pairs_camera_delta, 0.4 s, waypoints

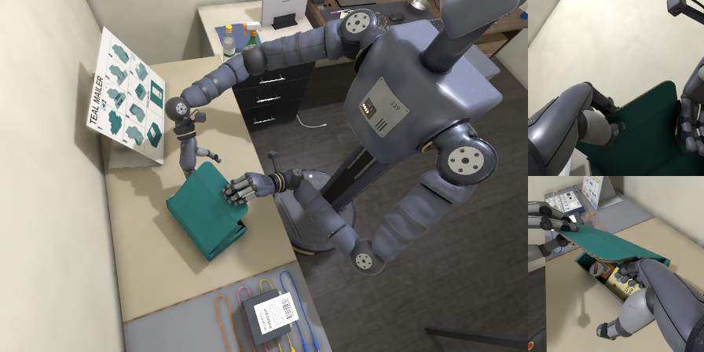R -174 -10 866, 57 49 66, -37 87 -32, 83, tips 15 -2 124, 21 96 125, 4 95 126, -12 96 122, -27 95 107. L -106 49 759, -90 43 3, 18 31 93, 0, tips 16 -40 123, 22 -53 126, 6 -50 125, -12 -48 120, -25 -48 109. Base. Camera 1747, 12 -43 -90

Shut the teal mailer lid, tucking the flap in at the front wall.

R: position x=+4 y=-1 z=+0 rotation rx=-1.4 ry=-2.8 rz=+0.7 grip=-1 thumb thumb_x=+0 thumb_y=+0 thumb_z=+0 index index_x=+1 index_y=+1 index_z=+0 middle middle_x=+0 middle_y=+1 middle_z=-1 little little_x=+0 little_y=+2 little_z=+0 | L: position x=+14 y=+4 z=+23 rotation rx=+0.9 ry=+0.5 rz=+0.1 thumb thumb_x=+0 thumb_y=+2 thumb_z=+0 index index_x=+1 index_y=-1 index_z=+0 middle middle_x=+0 middle_y=-2 middle_z=+0 ring ring_x=+0 ring_y=-2 ring_z=+0 little little_x=+0 little_y=-3 little_z=+0 | base forward=+0 left=+0 turn_left=+0.0
